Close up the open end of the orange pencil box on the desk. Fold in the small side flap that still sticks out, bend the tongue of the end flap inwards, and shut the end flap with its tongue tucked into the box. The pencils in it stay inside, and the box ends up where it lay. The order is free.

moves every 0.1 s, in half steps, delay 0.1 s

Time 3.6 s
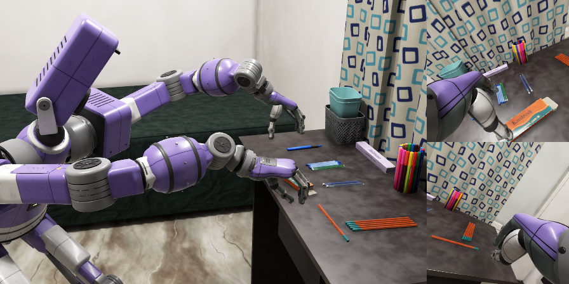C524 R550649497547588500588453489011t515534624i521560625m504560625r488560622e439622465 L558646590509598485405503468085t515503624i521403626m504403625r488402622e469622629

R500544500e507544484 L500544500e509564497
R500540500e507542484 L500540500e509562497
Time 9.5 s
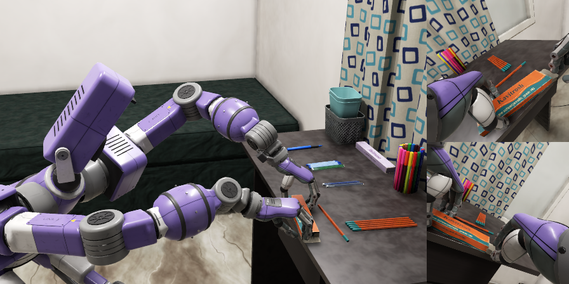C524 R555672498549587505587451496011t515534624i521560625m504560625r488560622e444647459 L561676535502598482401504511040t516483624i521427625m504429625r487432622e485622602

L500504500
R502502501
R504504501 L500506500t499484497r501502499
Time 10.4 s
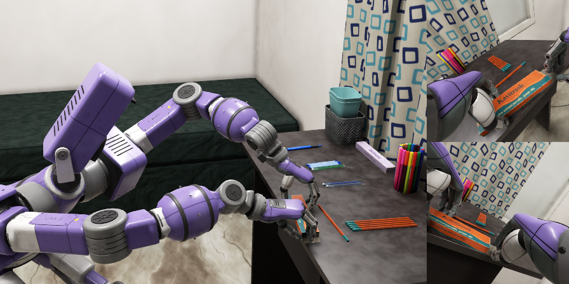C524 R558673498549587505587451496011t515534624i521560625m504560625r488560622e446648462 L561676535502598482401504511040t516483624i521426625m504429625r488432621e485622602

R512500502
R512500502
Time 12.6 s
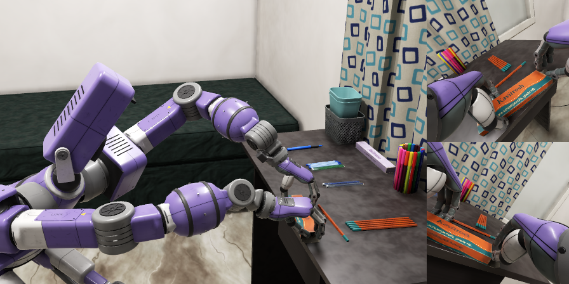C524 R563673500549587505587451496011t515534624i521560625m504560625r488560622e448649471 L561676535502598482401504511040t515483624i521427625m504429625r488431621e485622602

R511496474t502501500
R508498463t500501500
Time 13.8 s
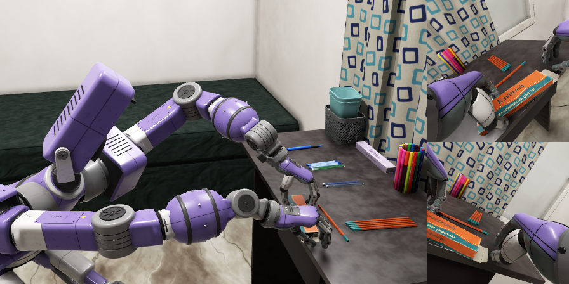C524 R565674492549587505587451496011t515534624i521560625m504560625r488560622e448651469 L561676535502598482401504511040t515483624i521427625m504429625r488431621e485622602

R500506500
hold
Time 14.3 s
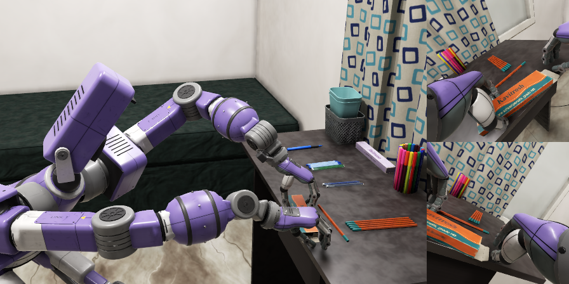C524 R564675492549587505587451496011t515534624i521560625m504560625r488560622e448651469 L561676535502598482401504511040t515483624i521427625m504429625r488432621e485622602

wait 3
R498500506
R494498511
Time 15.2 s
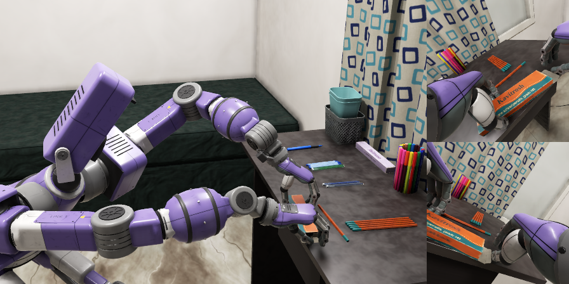C524 R563673495549587505587451495010t514534624i521560625m504560625r488560622e448650469 L561676535502598482401504511040t515483624i521427625m504429625r488432621e485622602

R499494516
R501494515t502499501
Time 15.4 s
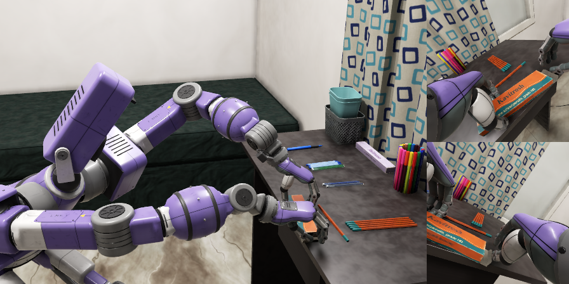C524 R563673497549587505587451496010t514535624i521560625m504560625r488560622e448649470 L561676535502598482401504511040t515483624i521427625m504429625r488432621e485622602

R502494513t502499501
R501494511
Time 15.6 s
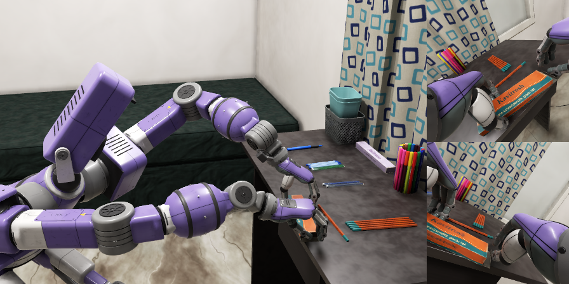C524 R563672498549587505587451496011t515534624i521560625m504560625r488560622e448649471 L561676535502598482401504511040t515483624i521427625m504429625r488432621e485622602

R499498508t501499500
R500500506
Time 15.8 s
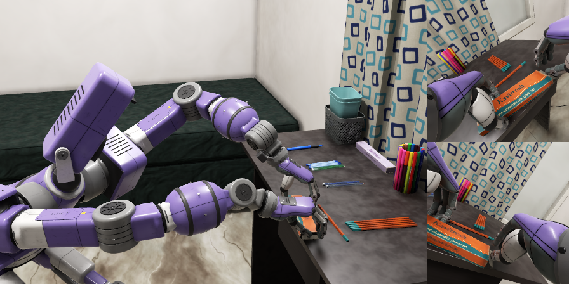C524 R563671499549587505587451496011t516534625i521560625m504560625r488560622e448648472 L561676535502598482401504511040t515483624i521427625m504429625r488432621e485622602

R500500506
R501498504t500499500
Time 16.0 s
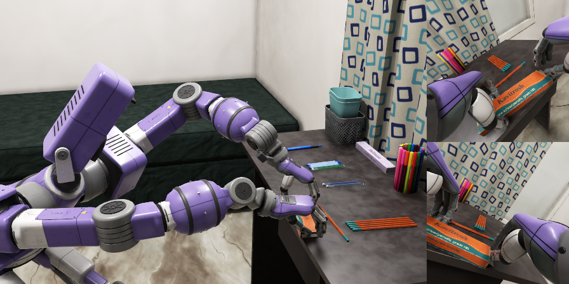C524 R563671500549587505587451496011t516534624i521560625m504560625r488560622e448648472 L561676535502598482401504511040t515483624i521427625m504429625r488432621e485622602

R501498504
R501498504
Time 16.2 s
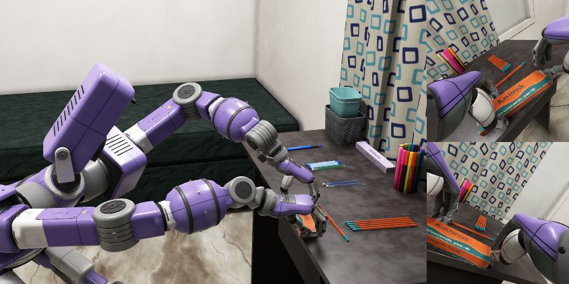C524 R563671500549587505587451496011t515534624i521560625m504560625r488560622e448648472 L561676535502598482401504511040t515483624i521427625m504429625r488432621e485622602

R501496503
R501494498
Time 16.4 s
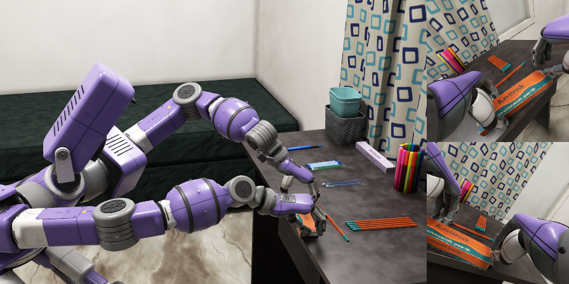C524 R563670501549587505587451496011t515534624i521560625m504560625r488560622e448648473 L561676535502598482401504511040t515483624i521427625m504429625r488432621e485622602

R502496488 L500504500
R502502480
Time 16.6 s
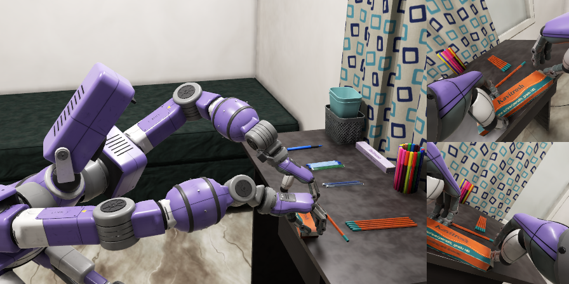C524 R563670500549587505587451496011t515533624i521560625m504560625r488560622e448648472 L561676535502598482401504511040t515483624i521427625m504429625r488432621e485622602

R501510484t500501500 L502506501
R500514494
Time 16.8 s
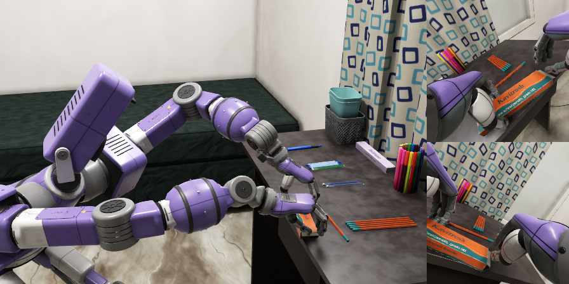C524 R563670498549587505587451496012t516533624i521560625m504560625r488560622e448648471 L561676535502598482401504511040t515484624i521427625m504429625r488432621e485622602

R499510502
R500504506
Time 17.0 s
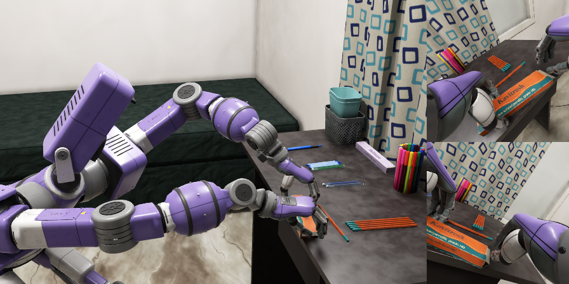C524 R563672498549587505587451496011t516534624i521560625m504560625r488560622e448649471 L561676535502598482401504511040t515484624i521427625m504429625r488432621e485622602

R501500509 L500504500
R501500509t500499500
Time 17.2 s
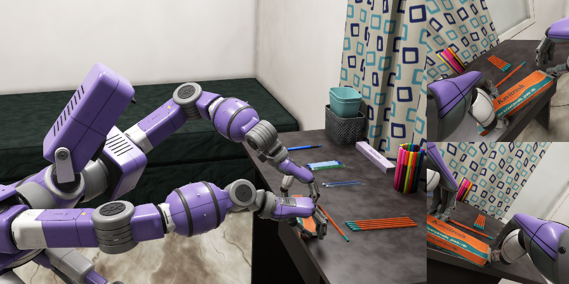C524 R563672499549587505587451496010t515535624i521560625m504560625r488560622e448649471 L561676535502598482401504511040t515484624i521427625m504429625r488432621e485622602

R500502506 L500506500
R501502504
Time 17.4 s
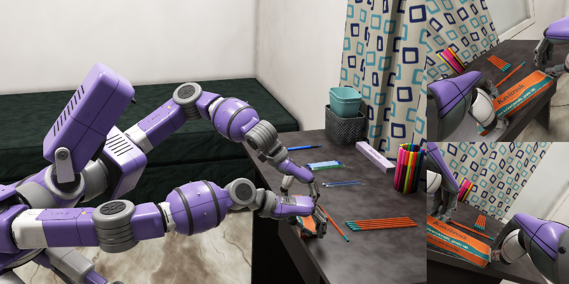C524 R563671499549587505587451496010t515535624i521560625m504560625r488560622e448649471 L561676535502598482401504511040t515484624i521427625m504429625r488432621e485622602

R501502504
hold
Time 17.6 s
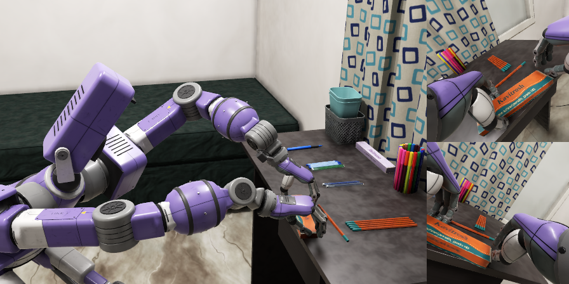C524 R563671500549587505587451496010t515535624i521560625m504560625r488560622e448649472 L561676535502598482401504511040t515484624i521427625m504429625r488432621e485622602

R501500496
R502498488
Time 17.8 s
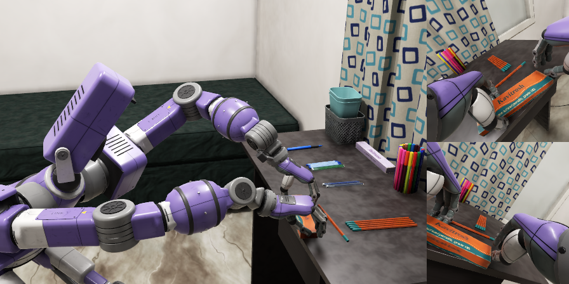C524 R563671500549587505587451496010t515535624i521560625m504560625r488560622e448649472 L561676535502598482401504511040t515484624i521427625m504429625r488432621e485622602

R502490473
R502484463
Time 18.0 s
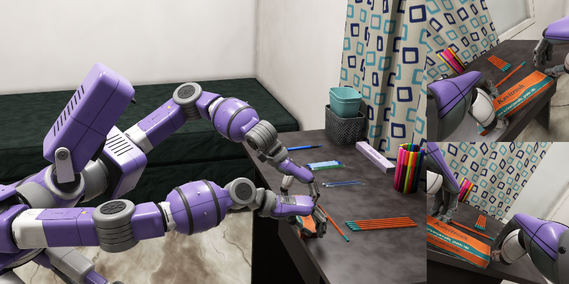C524 R563671499549587505587451496011t515534624i521560625m504560625r488560622e448649471 L561676535502598482401504511040t515484624i521427625m504429625r488432621e485622602

R502488473
R501496490
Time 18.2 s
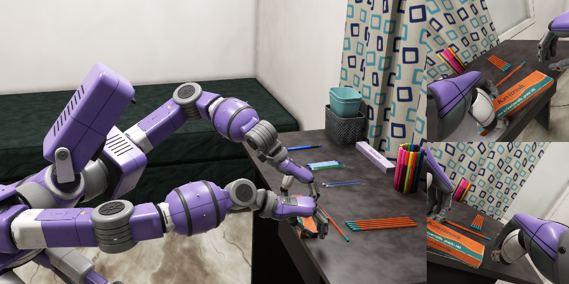C524 R563669494549587505587451495011t515534624i521560625m504560625r488560622e448648469 L561676535502598482401504511040t515484624i521427625m504429625r488432621e485622602

hold
hold
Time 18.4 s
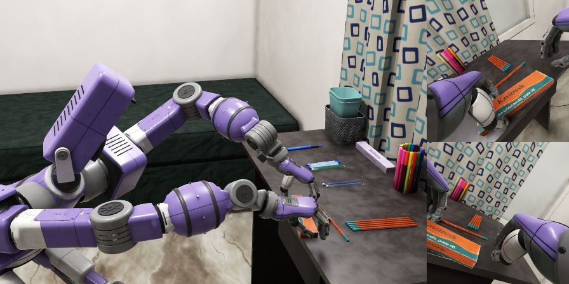C524 R563669494549587505587451496011t515534624i521560625m504560625r488560622e448648469 L561676535502598482401504511040t515484624i521427625m504429625r488432621e485622602

R499498496t500497500i500503500m500503500r500503500 L497504516t501484497m500504499r500502500
R496492492t500491500i500509500m500509500r500509500 L495502536
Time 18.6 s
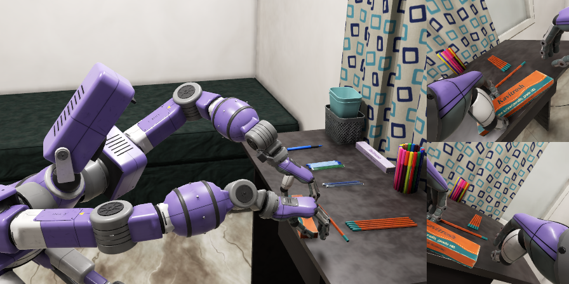C524 R563669494549587505587451496011t515534624i521560625m504560625r488560622e447648469 L561676535502598482401504511040t515484624i521427625m504429625r488432621e484623603

R493486489t500486500i500514500m500513500 L491502560
R492484485t500483500i500517500m500514500r500512500 L487502572500498500500
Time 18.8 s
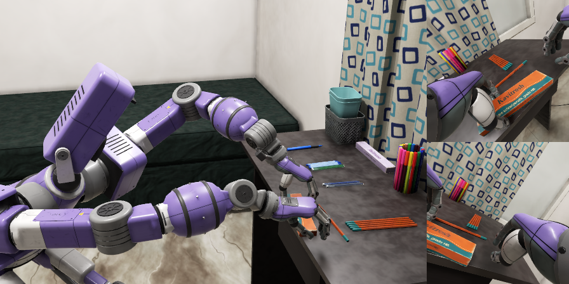C524 R563668493549587505587451496022t515529624i521565625m504566625r487566622e447647467 L560676540502598482401504511040t516483624i521427625m504429625r488432622e482625609

R493480483t500482500i500517500m500515500r500515500 L485502577
R492478480t500482500i500517500m500517500r500520500 L487500578502498501500
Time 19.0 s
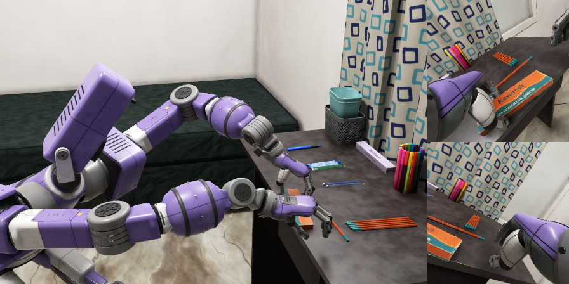C524 R562666491549587505587451496043t515518624i521576625m504575625r487573622e446646465 L558676548502598482401504510040t516483624i521427625m504429625r488432622e479631616

R489478482t500482500i500517500m500519500r500517501 L488500576502496501500
R490480480t500484500i500518500m500520500r500519499 L488500576500494500500
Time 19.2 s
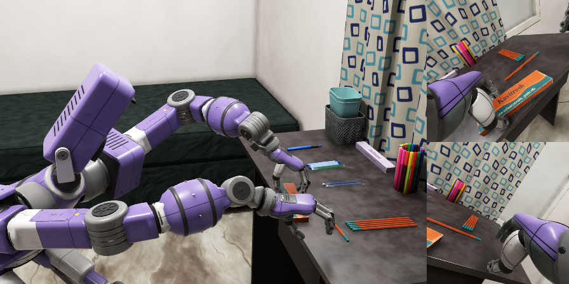C524 R561663489550587505587451496065t515507625i521587625m504586625r487586622e445644463 L557676557502598482401504510040t516483624i521427625m504429625r487432622e476637622

R490478480t500485499m500517500r500515499 L489500578500492500500
R490478480t500490498i500506499r500511499 L492500575502492501500
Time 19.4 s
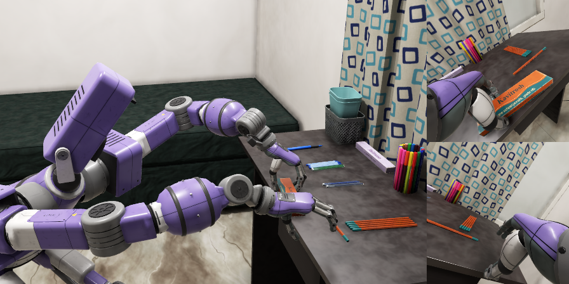C524 R560661487549587505587451495089t515496625i521600626m504599626r487597622e444643461 L556676565503598482400504507040t516483624i521427625m504429625r487432622e474649626

R490478480i500504499r500507500 L495500568502490501500
R490478480r500504500 L495502566502486501500
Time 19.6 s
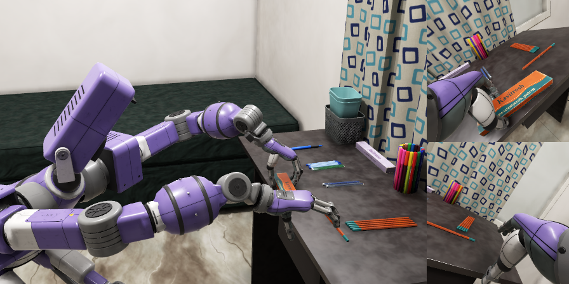C524 R559659484550587505587451496096t515489623i521602625m504605626r487604622e443642459 L555676573504598482400504504040t516483624i521427625m504429625r487432622e475663626

R490478480 L498502565501482503500
R490478480 L502500559501480503500
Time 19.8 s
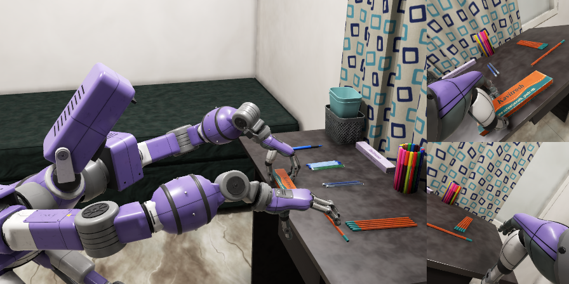C524 R558656482549587505587451496096t515488623i521606624m504606626r487606622e442641457 L554676580505598482400504498040t516483624i521426626m504429625r487432622e475670625

R490478480 L507500549502478501500i499509498m500505499r501503499
R491478482 L509500537502478501500
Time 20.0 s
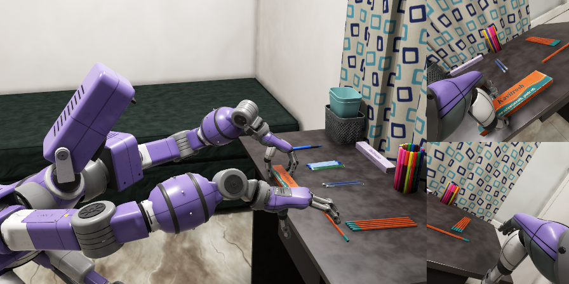C524 R557654480549587505587451495096t515488623i521606624m504606626r487607622e441640455 L555676586505598482401504491040t516483624i521426626m504429625r488432622e475672625

R491482482 L509500524502478501500
R494486485 L510500514500480500500
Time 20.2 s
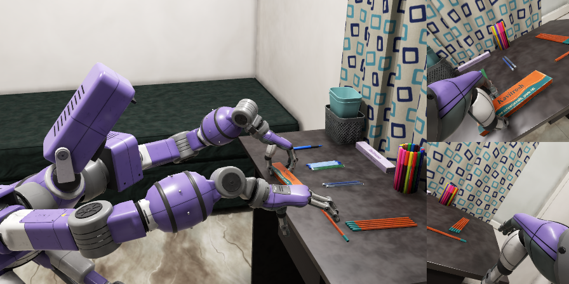C524 R556651478549587505587451496096t515488623i521606624m504606626r487607622e441639454 L556676589507598483402504482040t516484624i520427625m504429625r488432621e474671625

R495488490 L509500505500486500500
R496492492 L508502501502492501500
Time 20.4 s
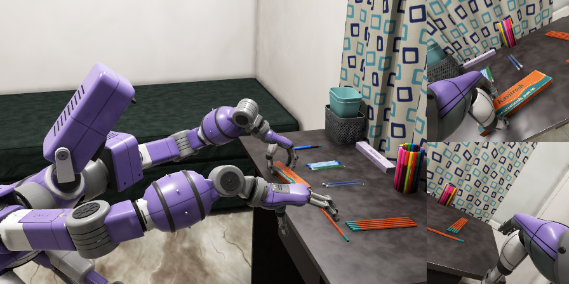C524 R555650477549587505587451496096t515488623i521606624m504606626r487607622e440638453 L557676591508598483403504476040t516484624i520427625m504429625r488432621e475669626

Lt499484497r500502499
L502500501500498500500
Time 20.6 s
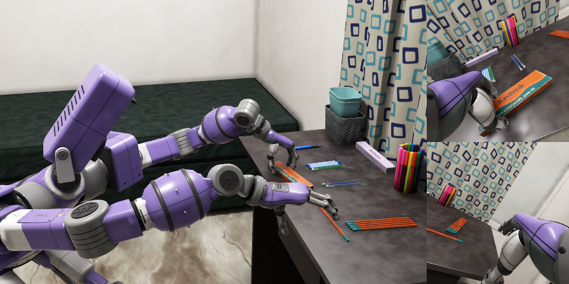C524 R554649476549587505587451496096t515488623i521606624m504606626r487607622e440638453 L558676591508598484404504473040t516484624i520427625m504430625r488432621e475668626

L500500500
hold
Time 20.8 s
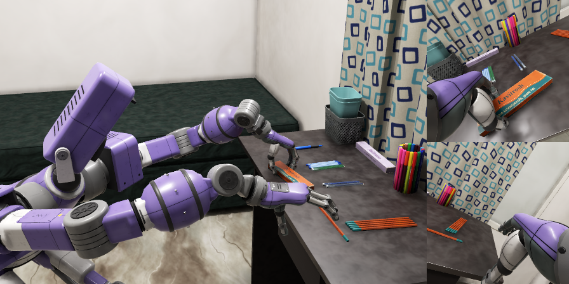C524 R554649476549587505587451496096t515488623i521606624m504606626r487607622e440638453 L558676591508598484404504473040t516484624i520427625m504429625r488432621e475668626

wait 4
Lt499485498i500507499m500504499r500501500
L500498500t500493500i500503500m500502500
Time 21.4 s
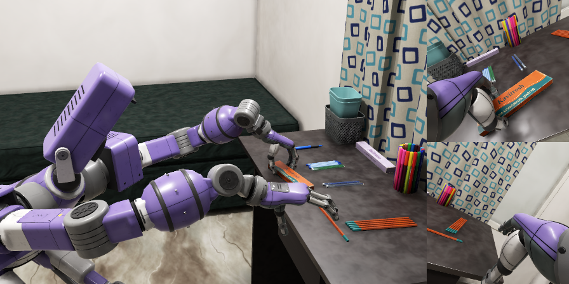C524 R554649476549587505587451496096t515488623i521606624m504606626r487607622e440638453 L558676591508598484404504473040t516484624i520427625m504429625r488432621e475668626

Lt500501500i500499500m500499500r500499500
L500496500
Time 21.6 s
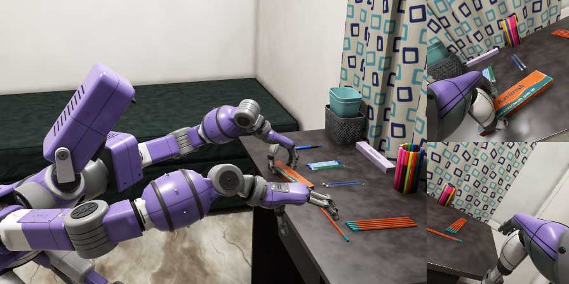C524 R554649476549587505587451496096t515488623i521606624m504606626r487607622e440638453 L558676591508598484404504473042t515485625i520426626m504429626r488432621e475668626

L500492500t500501500i500498500m500498500r500498500
L500484500t500501500i500498500m500498500r500498500
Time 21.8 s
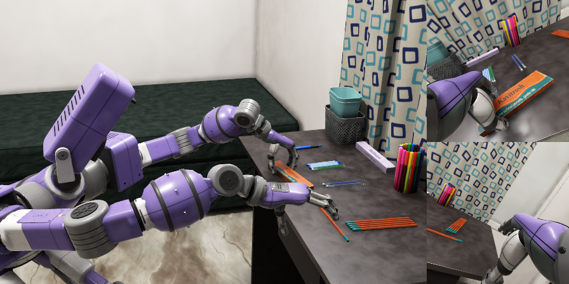C524 R555649476549587505587451496096t515488623i521606624m504606626r487607622e440638453 L558675590508598484404504473044t516486624i520425625m504428625r488431621e475667626

L500466500t500503500i500496500m500496500r500496500
L500446500t500508500i500491500m500488500r500487500
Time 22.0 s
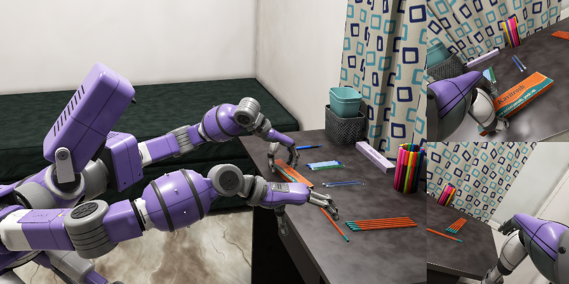C524 R555649476549587505587451496096t515488623i521606624m504606626r487607622e440638453 L558673590508598484404504473046t516487624i520424625m504426626r488429621e475663626

L500426500t500512500i500486500m500483500r500482501
L500418500t500515500i501483500m500481500r500480500
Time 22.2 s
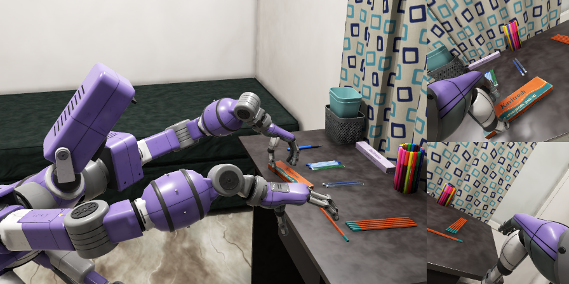C524 R555649476549587505587451496096t515488623i521606624m504606626r487607622e440638453 L558666590508598484404503473057t515491625i520418626m504419626r488422621e474653627

L500428500t500516499i501483500m500482500r500480500
L501448498t500514498i501485498m500484499r500485500
